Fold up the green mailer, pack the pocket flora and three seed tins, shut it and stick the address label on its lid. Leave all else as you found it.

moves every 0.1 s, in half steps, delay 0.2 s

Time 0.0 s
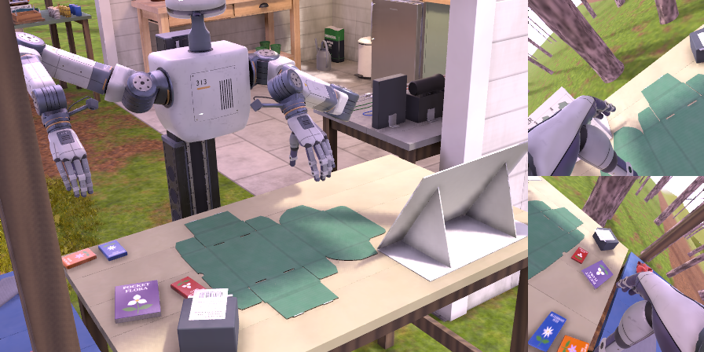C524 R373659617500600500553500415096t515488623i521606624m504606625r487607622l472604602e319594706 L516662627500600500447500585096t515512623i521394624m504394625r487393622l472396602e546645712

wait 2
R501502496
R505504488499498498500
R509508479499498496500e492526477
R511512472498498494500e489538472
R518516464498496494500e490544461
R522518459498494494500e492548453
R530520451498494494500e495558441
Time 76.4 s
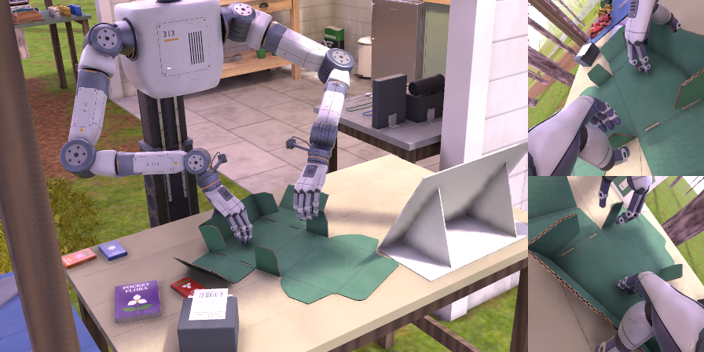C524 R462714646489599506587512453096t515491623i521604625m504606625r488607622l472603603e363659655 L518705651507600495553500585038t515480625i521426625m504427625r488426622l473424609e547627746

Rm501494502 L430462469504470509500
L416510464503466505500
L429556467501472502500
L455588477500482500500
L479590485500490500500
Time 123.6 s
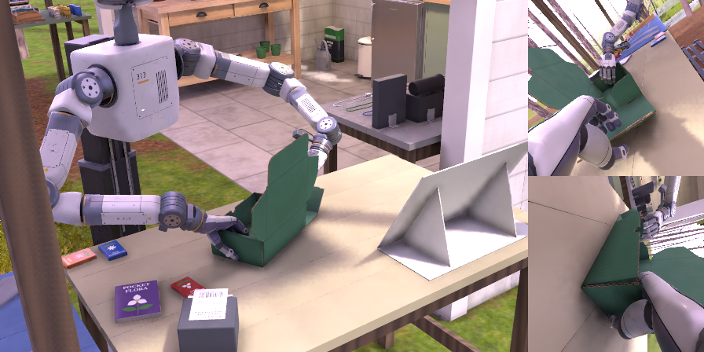C524 R468716616550582474558490581006t513536624i521555624m504558624r487559621l472561609e352665601 L514709692481594472549534580030t515476624i521430626m504431625r488430621l472428609e501646790

Rm500498499
hold
Rt502512496 L499500502
hold
L499500502
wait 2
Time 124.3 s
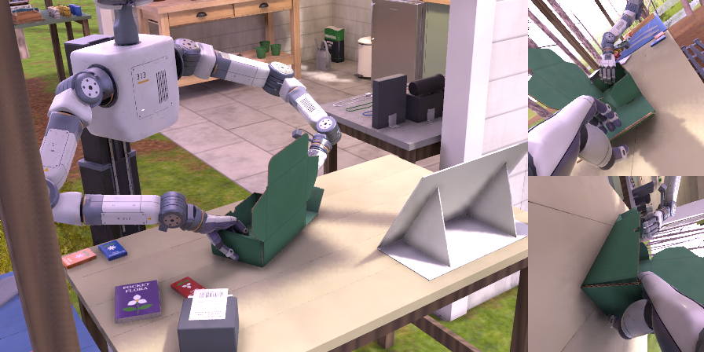C524 R468716616550582474558490581006t513536624i521555624m504558624r487559621l472561609e352665601 L514709693481594472549534580030t515476624i521430626m504431625r488430621l472428609e501646791

hold
L495506503499494498500t500495500i500506499m500504500r500504500l500505500
L489510507498490499500
L489510507i500505500m500504500r500504500l500505500
Lt500496500i500504500m500504500r500504500l500506500
Li500504500m500504500r500504500l500506500
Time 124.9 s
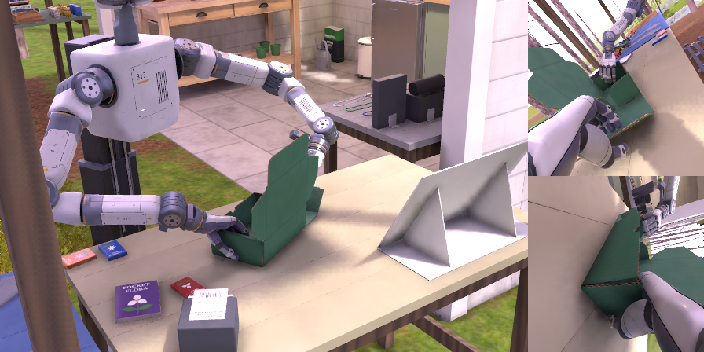C524 R468716616550582474558490581006t513536624i521555624m504558624r487559621l472561609e352665601 L512709694482594471546534582023t515472624i521435625m504434625r488433621l472432609e500646793

Lt500496500i500505500m500504500r500504500l500506500
L502500499t500496500i500504500m500504500r500504500l500506500
Lt500496500i500504500m500504500r500504500l500506500
Lt500496500i500505500m500505500r500504500l500506500
L499498496t500496500i500505500m500505500r500504500
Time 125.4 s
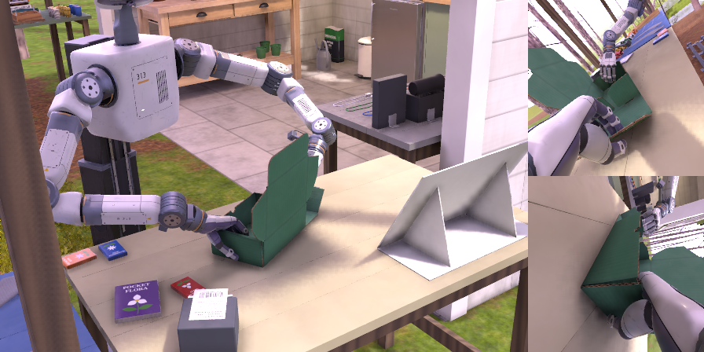C524 R468716616550582474558490581006t513536624i521555624m504558624r487559621l472561609e352665601 L512710694483594470546535582013t515468624i521440625m504439625r488438621l472440610e499646794

L492478484505500497500t500496500m500505500r500504500
L484458469513500493500t500496499m500500499r500506500
L477442459518500489500t501489496i500506497m500501498
L474440455520500489500t502482493i500509496m500503498e527444470
L473442451522500488500t502481492i499509496r501503499
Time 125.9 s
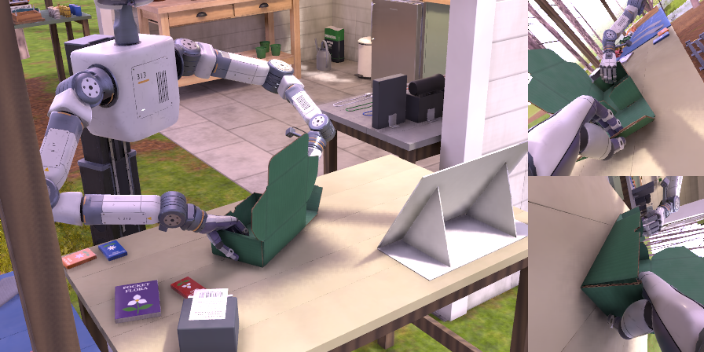C524 R468716616550582474558490581006t513536624i521555624m504558624r487559621l472561609e352665601 L511707692484595472546532583003t515463625i521446626m504445626r488445621l472447610e501643793

L471446446524498488500t502481492m500504499r501504498l501503499
R498514501 L465454439524498488500
L465462437522500488500
L465472437520500491500m500502499e517456421
L468480442516498492500r500503499l502506498
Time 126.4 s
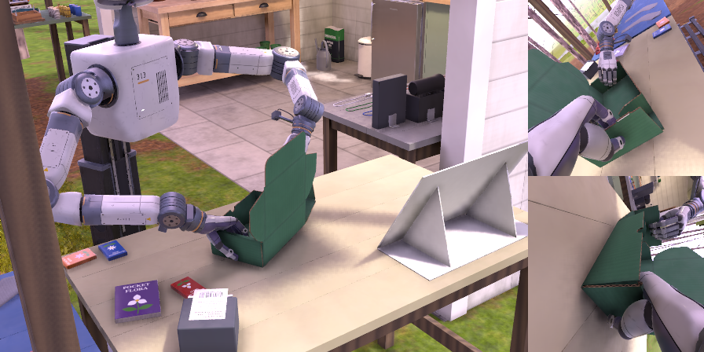C524 R468716616551582474558489581006t513536624i521555624m504558624r487559621l472560609e352665601 L503692680496600493549508587000t515462624i520449624m504447624r488447622l472444610e508629782

L480492462509498496500i500507497
hold
L501502496500498500500r501504498
hold
L501502496
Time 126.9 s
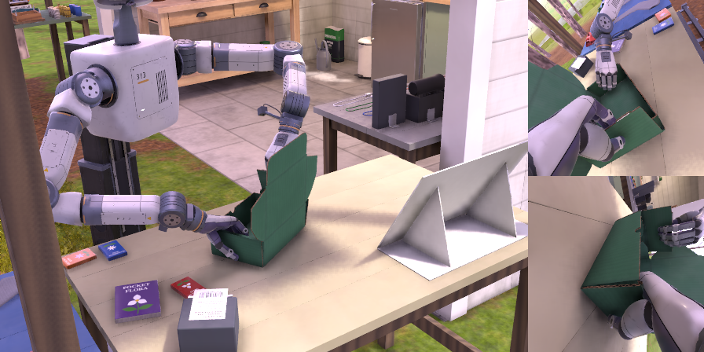C524 R468716616550582473559490580006t512536624i521555624m504558624r487559621l472561609e352665601 L497687670502600505549495587000t515462624i520449624m504447624r487447622l472445610e510622767

Lt502485495i500505498r500502499l501504499
Rl499498500 Lt501495499i500502500m500501500r500501500l500501500
Lt500501500i500499500m500499500r500499500l500499500
Lt500503500i500497500m500497500r500497500l501498499
Rl500497499 Lt500504500i500494500m500494500r500496500l500497500
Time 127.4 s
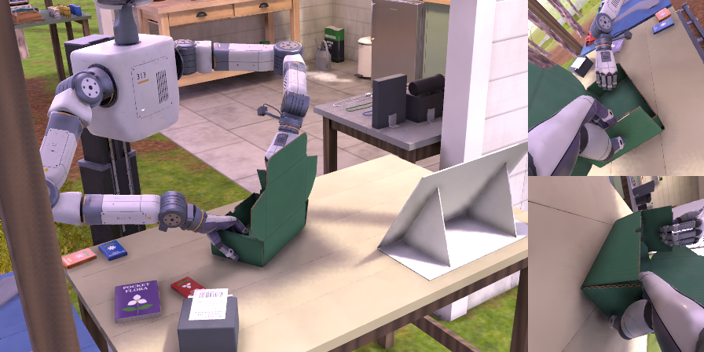C524 R468716616550582473559490581006t512536624i521555624m504558624r487559621l472561610e352665601 L497687670502600505549494587000t515462624i521448625m504447624r488447622l472445610e510622767

Lt500516500i500481501m500484501r500480500l500480499
Lt500528499i500476501m500480501r500476500l500471498
Lt500529498i500479501m500484501l500481499
Lt500522497i500487500m500486500r500489499l500490499
Lt500510498r500494500
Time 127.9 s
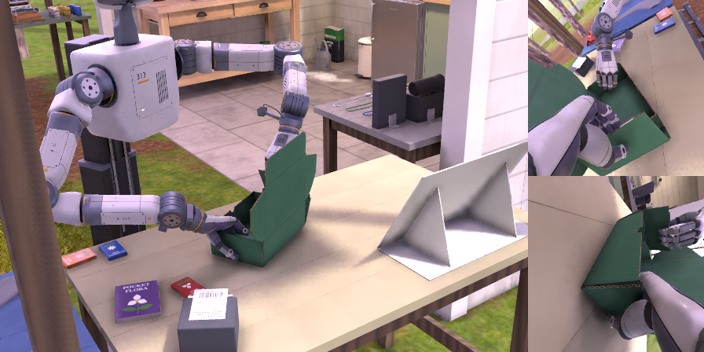C524 R468716616551582474558490581006t512536624i521555624m504558624r487559621l472560609e352665601 L497687670502600505549495587025t515475625i521435625m504436625r487434622l472431610e510622767

Rl501498500 L505500503498500501500t500495501
L520496528489498505500t500489502
L537492554480496511500
L549492576471494516500t500494501
L551494577467494517500
